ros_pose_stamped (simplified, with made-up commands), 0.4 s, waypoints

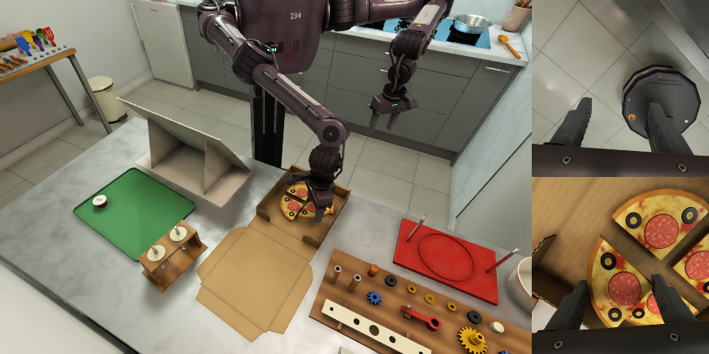R 610 -5 55, 0 0 -100, -100 1 0, 65. L 380 308 151, 0 0 -100, 0 -100 0, 60. Base. Camera 1080 -260 750, -67 14 -73, 21 98 0
right_pose: {position: {x: 0.6099, y: -0.0053, z: 0.0554}, orientation: {x: 0.705, y: -0.709, z: -0.001, w: 0.002}}
right_gripper: {position: 0.0654}
left_pose: {position: {x: 0.3802, y: 0.3077, z: 0.1514}, orientation: {x: 1.000, y: -0.001, z: -0.001, w: 0.002}}
left_gripper: {position: 0.0596}
base: {forward: 0.0000, left: 0.0000, turn_left: 0.000}

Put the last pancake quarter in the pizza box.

right_pose: {position: {x: 0.6122, y: -0.0047, z: 0.0179}, orientation: {x: 0.705, y: -0.709, z: -0.001, w: -0.003}}
right_gripper: {position: 0.0844}
left_pose: {position: {x: 0.3806, y: 0.3076, z: 0.1516}, orientation: {x: 1.000, y: -0.001, z: -0.001, w: 0.003}}
base: {forward: 0.0000, left: 0.0001, turn_left: 0.000}
